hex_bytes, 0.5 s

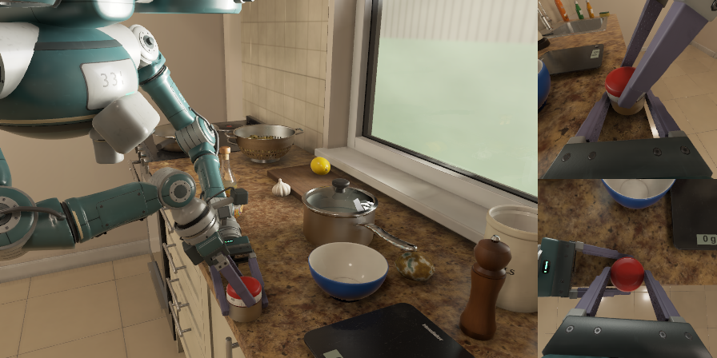R -47 435 628, 44 89 15, 31 0 -95, 61. L -45 472 630, 29 40 -87, -95 0 -31, 61. Camera 489, 0 35 94, 100 0 0

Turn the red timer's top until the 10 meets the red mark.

7FF7F78075EC808C0B5D38008008008008008005C2
